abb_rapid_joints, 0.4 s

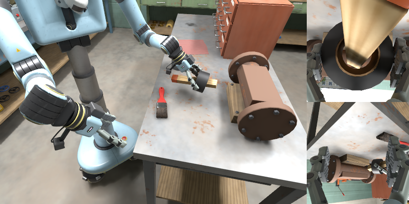R joints 42 -8 70 30 -106 -74, 579 -45 1039, 1 57 -82, -100 2 0, 84. L joints -5 24 114 -6 -74 47, 463 434 955, 57 40 -71, -59 81 -2, 96. Torso joints 569. Camera 919 -129 1480, -61 39 -69, 55 84 -1
T_ROB_R: MoveAbsJ [42.3,-7.9,69.6,29.7,-105.5,-74.1], vmax, fine, tool0;
T_ROB_R: g_MoveTo 84.1;
T_ROB_L: MoveAbsJ [-5.3,24.3,113.9,-6.0,-73.7,46.8], vmax, fine, tool0;
T_ROB_L: g_MoveTo 96.1;
Set_torso [569.0];

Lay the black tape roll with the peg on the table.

T_ROB_R: MoveAbsJ [42.3,-7.8,69.7,29.7,-105.6,-74.1], vmax, fine, tool0;
T_ROB_L: MoveAbsJ [-2.6,24.3,107.2,-16.3,-82.2,64.3], vmax, fine, tool0;
T_ROB_L: g_MoveTo 86.5;
